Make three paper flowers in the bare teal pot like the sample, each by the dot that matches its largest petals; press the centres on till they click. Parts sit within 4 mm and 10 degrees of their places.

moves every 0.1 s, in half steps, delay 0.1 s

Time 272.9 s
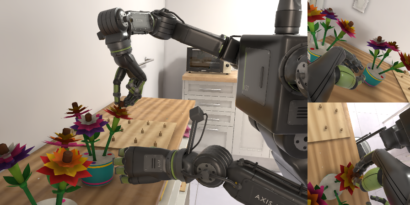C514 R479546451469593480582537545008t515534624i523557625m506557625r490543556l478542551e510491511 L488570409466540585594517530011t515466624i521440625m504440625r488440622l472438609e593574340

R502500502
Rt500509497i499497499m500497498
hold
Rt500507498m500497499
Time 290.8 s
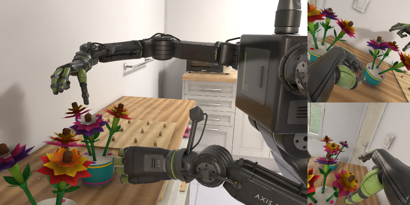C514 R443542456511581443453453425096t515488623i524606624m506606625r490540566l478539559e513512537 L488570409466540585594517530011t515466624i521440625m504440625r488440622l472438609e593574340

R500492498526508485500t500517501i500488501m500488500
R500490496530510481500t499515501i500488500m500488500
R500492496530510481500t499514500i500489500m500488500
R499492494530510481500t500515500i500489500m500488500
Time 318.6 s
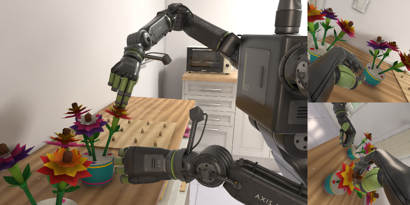C514 R478546452467593483500482402016t514530624i524561626m506561625r490541559l478540553e527482546 L488570409466540585594517530011t515466624i521440625m504440625r488440622l472438609e593574340

Rr500500504l501498503
R504496500i500499500l501499503
R508482503r500500502
R510468501502502498500r500500502
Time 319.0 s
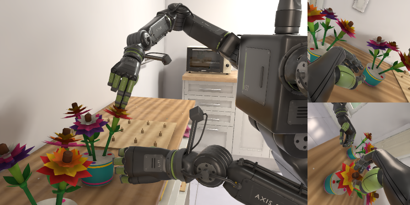C514 R478546452467593483500482402021t515529624i524565626m506565625r490541563l479538557e527482546 L488570409466540585594517530011t515466624i521440625m504440625r488440622l472438609e593574340

R498460482511510493500l500501501
R481462456519518488500r500500502
R467470436526520485500r500499501l500501501
R461480431526522483500l500500501
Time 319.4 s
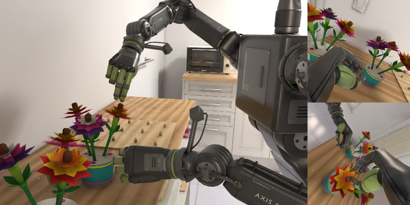C514 R477539448471595492493489401020t515529624i524564626m506565625r490541565l479539559e527473537 L488570409466541585594517530011t515466624i521440625m504440625r488440622l472438609e593574340

R459486431526522485500
R461490435526522487500
R461494435524522487500
R461498437524520487500e472542374
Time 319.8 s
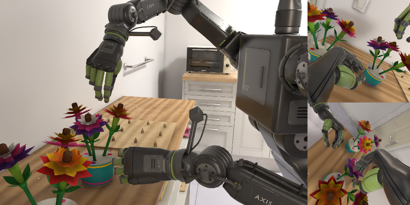C514 R469536433484598515477511403020t515529624i524564626m506565625r490540566l479539559e523468510 L488570409466540585594517530011t515466624i521440625m504440625r488440622l472438609e593574340

R462506443522518486500e473562386
R467512454517516490500e479568401
R479514473513512493500e488558430
R491516493509508495500e493540459
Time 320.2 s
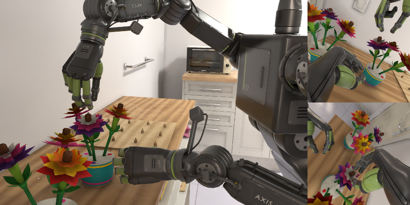C514 R461538421497595531467529410020t515529624i524564626m506565625r490540566l479539559e518479486 L488570409466540585594517530011t515466624i521440625m504440625r488440622l472438609e593574340

R498508502504504498500e496522479
hold
hold
hold
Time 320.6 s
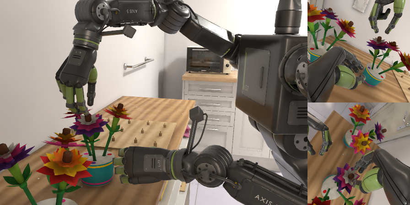C514 R460540420501593536464533413020t515529624i524564626m506565625r490540566l479539559e517484481 L488570409466540585594517530011t515466624i521440625m504440625r488440622l472438609e593575340

hold
hold
R502500504
hold
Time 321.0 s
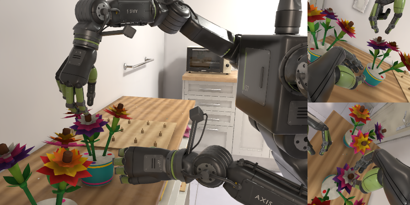C514 R460540420501593536464533413020t515529624i524564626m506565625r490540566l479539559e517484480 L488570409466540585594517530011t515466624i521440625m504440625r488440622l472438609e593574340

R502498504
hold
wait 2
R503508506500502500500
R505518509
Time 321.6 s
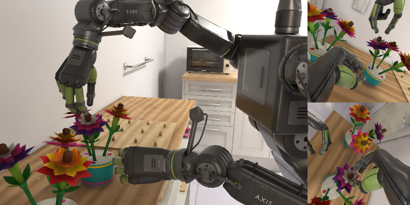C514 R460541420501593535464533413020t515529624i524564626m506565625r490540566l479539559e517485481 L488570409466540585594517530011t515466624i521440625m504440625r488440622l472438609e593574340

R505520511e490510513
R505516511e488514515
R503512508e491514511
R503510506e493512507
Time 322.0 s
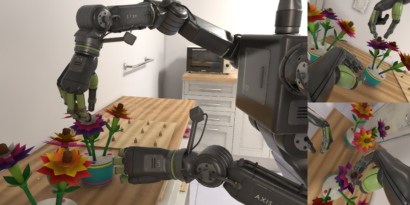C514 R460545422501593536463534413020t515529624i524564626m506565625r490540566l479539559e515486484 L488570409466540585594517530011t515466624i521440625m504440625r488440622l472438609e593574340

R504506504
hold
hold
hold
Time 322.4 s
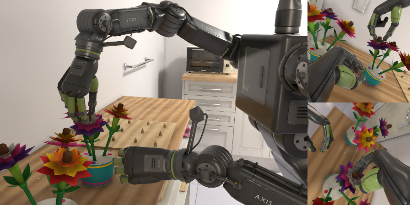C514 R460547422501593536463533413020t515529624i524564626m506565625r490540566l479539559e514487485 L488570409466540585594517530011t515466624i521440625m504440625r488440622l472438609e593574340

Rt500505500i500493499m500496500
hold
Rt500505500i500494500m500495500
Rt499500500i500499500m500495500
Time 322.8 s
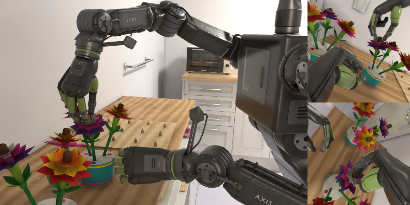C514 R460547422501593536463533413013t515532625i524559625m506562625r490540566l479539559e514487485 L488570409466540585594517530011t515466624i521440625m504440625r488440622l472438609e593574340

Rt500499500i499501500m500495500
Rm500495500
Rm500498500
Rt500507498i500497499
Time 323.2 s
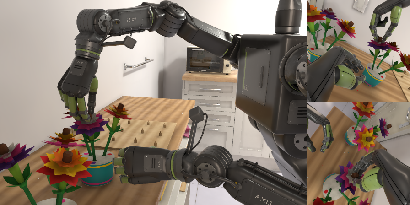C514 R460546422501593536463533413012t515531625i524560625m506557625r490540566l479539559e514487485 L488570409466540585594517530011t515466624i521440625m504440625r488440622l472438609e593574340

Rm500500499r500500498l500501498
Rr500500497l501500497
R504496502m500498499l501500497
R504492500t501505499i499496499m500497499r500500497l500500498
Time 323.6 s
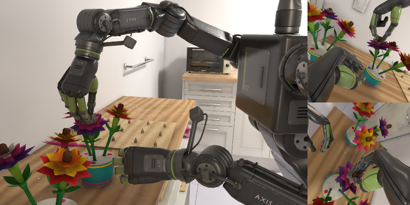C514 R460547422501593536463533413009t514534624i524559625m506557625r490540564l479539558e514487485 L488570409466540585594517530011t515466624i521440625m504440625r488440622l472438609e593574340

R502490500t501506499l500501498e498508498
R502490500r500501498e496512498
R502494502r499501498l500501498e496510498
hold
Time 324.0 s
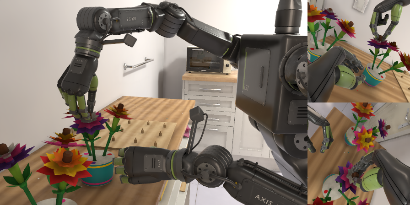C514 R460545422501593536463533413009t514534624i524559625m507557625r491540561l479540555e514488485 L488570409466540585594517530011t515466624i521440625m504440625r488440622l472438609e593574340

hold
hold
R504500502
R504502504
R504504504e493514505
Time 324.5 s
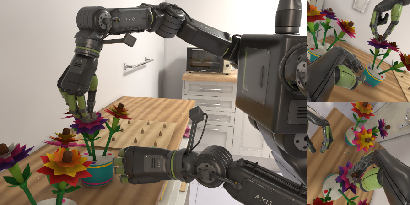C514 R460545422501593536463534413009t514534624i524559625m507557625r490541560l478541554e514488485 L488570409466540585594517530011t515466624i521440625m504440625r488440622l472438609e593574340

R502504504e493518505
R502502504
hold
hold
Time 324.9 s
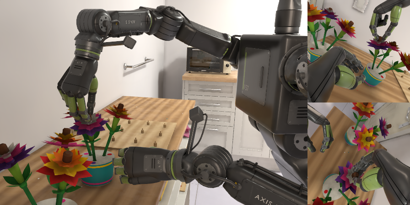C514 R460547422501593536463534413009t514534624i524559625m507557625r490541560l478541554e512490486 L488570409466540585594517530011t515466624i521440625m504440625r488440622l472438609e593574340

Rt502506499r500501499
Rt501504499i499497499m500498499 Lt500506500i500494500m500494500r500494500l500494500
Rt500501500i500499500m500499500 Lt500518500i500482500m500484500r500487500l498482500
R504496502t500499500i500501500m500501500r500499501 Lt500519500i500480500m500484500r500481500l500482500
Rt500497500i500503500m500503500 Li500486500m500486500l501487500
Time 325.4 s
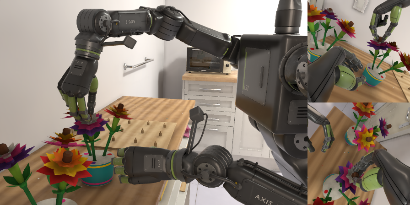C514 R460546422501593536463534413010t515533625i524559625m507557625r490542559l478541554e513490486 L488570409466540585594517530025t515473624i521433626m504433625r487434622l472430610e593574340

Rt500495500i500505500m500505500
R502498502t500484500i500516500m500518500r500500502l500499502
Rt500482500i500518500m500521500l501498503 Lr500499500
Rr500500502l501498503
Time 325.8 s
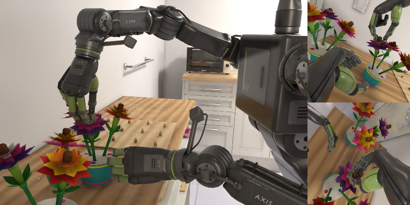C514 R460546422501593536463533413024t515526625i524566626m507565626r490541560l478540554e513490486 L488570409466540585594517530052t515486624i521420626m504420625r487420622l472417610e593574340

Rr500500502l501499503
Rt500498500r500500502
Rr500500502
Rr500500502l500500501
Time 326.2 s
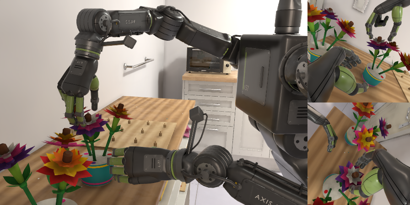C514 R460546422501593536463534413052t515513625i524580625m507581625r490541563l479538558e513490486 L488570409466540585594517530052t515487624i521420626m504420625r487419622l472417610e593574340

Rr500500502e498508500
R504496502l500501501
R502494502e496512500 L504496500
R502480496e499512492 L513488493
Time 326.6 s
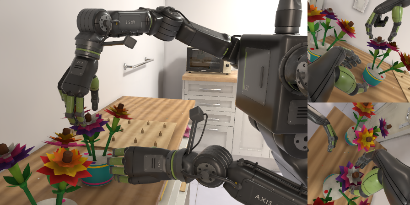C514 R460546422501593536463534413052t515513625i524580625m507581625r490540566l479539559e512491487 L488570409466540585594517530052t515487624i521420626m504420625r487419622l472417610e593574340

R503466494e502508486 L524478483
R516446500500498502500e502494500 L544476467
R529426513e502480520 L560478454
R541416531e504464539 L559482458
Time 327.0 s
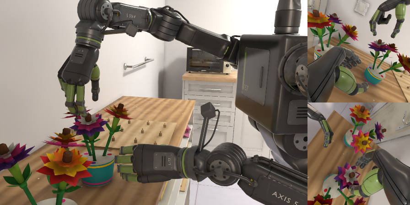C514 R462538421501593535463533413052t515513625i524580625m507581625r490541566l479539559e512491486 L494566403466541585594517530052t515487624i521420626m504420625r487419622l472417610e598569335

R545414543 L548486467
R547418550 L535490476
R547424548 L524492485
R540438539 L513494493
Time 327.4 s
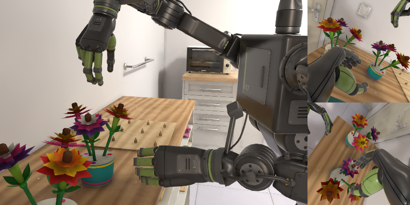C514 R471520430500594535463533413052t515513625i524580625m507581625r490541566l479539559e514482498 L504564396466540585594517530052t515487624i521420626m504420625r487419622l472417610e610554327

R531454528e520464520
R522468521e519468512
R517476514e513478508
R509486509
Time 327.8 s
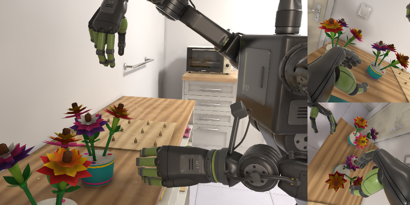C514 R477511435500594535464533413052t515513625i524580625m507581625r490541566l479539559e518474504 L505564395466540585594517530052t515487624i521420626m504420625r487419622l472417610e611551326

hold
hold
hold
hold
hold
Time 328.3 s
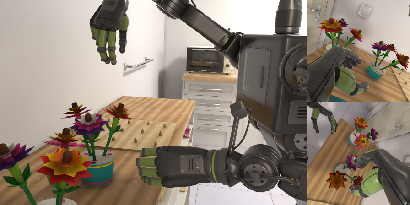C514 R477510436500594535464533413052t515513625i524580625m507581625r490541566l479539559e519473505 L504564395466540585594517530052t515487624i521420626m504420625r487419622l472417610e611551326

L504496504
L503496506
hold
hold
hold
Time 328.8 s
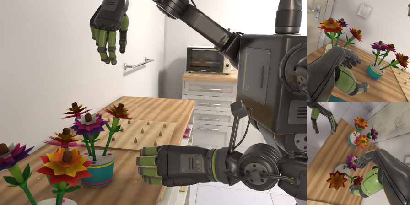C514 R477510436500594535464533413052t515513625i524580625m507581625r490541566l479539559e519473505 L505564395466540585594517530052t515487624i521420626m504420625r487419622l472417610e612552327

hold
hold
hold
hold
